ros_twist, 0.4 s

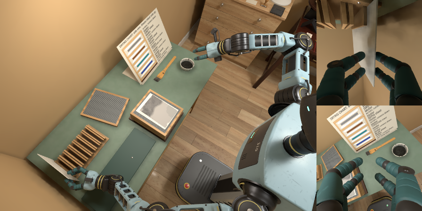R 503 -301 1172, 67 -4 -74, -38 -88 -29, 24, tips 18 -20 131, 19 20 131, -19 19 131, -19 -20 132. L 696 495 929, 90 43 -9, -43 90 0, 15, tips 19 16 131, 19 -16 131, -19 -16 131, -19 16 131. Base. Camera 337 356 1853, 22 -40 -89, -83 -56 4

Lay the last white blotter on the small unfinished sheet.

right_twist: {linear: {x: 0.000, y: 0.000, z: 0.000}, angular: {x: 0.00, y: 0.00, z: 0.00}}
right_gripper: {position: 0.024}
right_thumb: {thumb_x: 0.000, thumb_y: 0.000, thumb_z: 0.000}
right_index: {index_x: 0.000, index_y: 0.000, index_z: 0.000}
right_middle: {middle_x: 0.000, middle_y: 0.000, middle_z: 0.000}
right_ring: {ring_x: 0.000, ring_y: 0.000, ring_z: 0.000}
left_twist: {linear: {x: 0.000, y: 0.000, z: 0.000}, angular: {x: 0.00, y: 0.00, z: 0.00}}
left_gripper: {position: 0.006}
left_thumb: {thumb_x: 0.000, thumb_y: -0.011, thumb_z: 0.001}
left_index: {index_x: 0.000, index_y: 0.016, index_z: -0.001}
left_middle: {middle_x: 0.000, middle_y: 0.011, middle_z: -0.001}
left_ring: {ring_x: 0.000, ring_y: -0.013, ring_z: -0.001}
cmd_vel: {linear: {x: 0.000, y: 0.000}, angular: {z: 0.000}}
